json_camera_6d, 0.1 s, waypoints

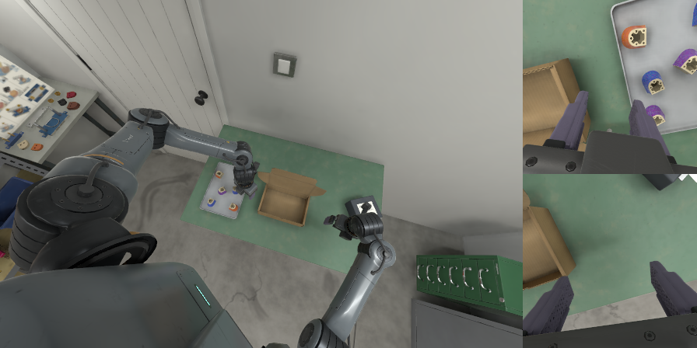R 312 218 777, -3 30 95, 88 46 -12, 94. L -68 86 897, -2 43 90, -75 -60 27, 53. Base. Camera 985, 0 -39 -92
{"right": {"position": [0.312, 0.218, 0.777], "rotation": [0.473, -0.836, 0.279, 0.881, 0.458, -0.121], "gripper": 0.094}, "left": {"position": [-0.068, 0.086, 0.897], "rotation": [-0.663, 0.669, -0.337, -0.749, -0.603, 0.275], "gripper": 0.053}, "base": [0.000, 0.000, 0.000]}

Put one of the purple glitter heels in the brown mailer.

{"right": {"position": [0.312, 0.217, 0.776], "rotation": [0.473, -0.836, 0.279, 0.881, 0.458, -0.121], "gripper": 0.094}, "left": {"position": [-0.082, 0.058, 0.914], "rotation": [-0.474, 0.785, -0.399, -0.880, -0.430, 0.200], "gripper": 0.053}, "base": [0.000, 0.000, 0.000]}
